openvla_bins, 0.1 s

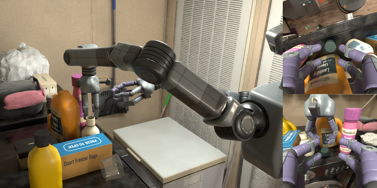R -110 15 1418, -92 33 -20, -32 -36 88, 48, tips 22 -34 176, 22 34 176, -22 34 176, -22 -34 176. L -226 82 1367, -3 93 37, 24 36 -90, 44, tips 22 32 176, 22 -31 176, -22 -31 176, -22 31 176. Camera 2014, 3 -93 -37

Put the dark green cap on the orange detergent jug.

128 128 128 128 128 128 82 128 128 128 128 128 128 128 128 128 128 128 128 127 141 133 128 128 128 75 128 128 128 128 128 128 128 128 128 128 128 128
